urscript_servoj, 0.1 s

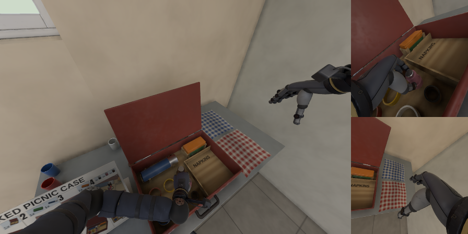R joints 39 71 2 116 75 -102 24, 449 -414 469, 0 0 -100, 100 0 0, 96, tips 15 -12 123, 21 106 124, 4 106 125, -13 107 122, -28 104 102. L joints 35 14 -99 105 -21 -83 104, 369 -79 54, 24 -21 -95, -97 3 -25, 20, tips 15 -21 124, 15 -68 125, 7 -45 62, -11 -43 56, -22 -42 51. Torso joints 815. Base. Head -3 42. Camera 134 -4 733, 75 -4 -67, -5 -100 0
servoj([0.6813, 1.2392, 0.0414, 2.0275, 1.3023, -1.7814, 0.4262]) # right
rq_move(0) # right
set_thumb([0.015, -0.012, 0.123]) # right
set_index([0.021, 0.106, 0.124]) # right
set_middle([0.004, 0.106, 0.125]) # right
set_ring([-0.013, 0.107, 0.122]) # right
set_little([-0.028, 0.104, 0.102]) # right
servoj([0.6053, 0.2476, -1.7215, 1.8382, -0.3608, -1.4526, 1.8096]) # left
rq_move(202) # left
set_thumb([0.015, -0.021, 0.124]) # left
set_index([0.015, -0.068, 0.125]) # left
set_middle([0.007, -0.045, 0.062]) # left
set_ring([-0.011, -0.043, 0.056]) # left
set_little([-0.022, -0.042, 0.051]) # left
set_torso([0.815])
set_base([0.000, 0.000, 0.0000])
set_head([-0.0483, 0.7286])

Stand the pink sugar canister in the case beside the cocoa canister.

servoj([0.6820, 1.2390, 0.0405, 2.0270, 1.3021, -1.7814, 0.4259]) # right
servoj([0.6040, 0.2471, -1.7216, 1.8347, -0.3613, -1.4496, 1.8108]) # left
rq_move(243) # left
set_thumb([0.016, -0.029, 0.123]) # left
set_index([0.016, -0.061, 0.124]) # left
set_ring([-0.011, -0.043, 0.055]) # left
set_little([-0.021, -0.041, 0.051]) # left
set_base([0.000, 0.000, 0.0004])
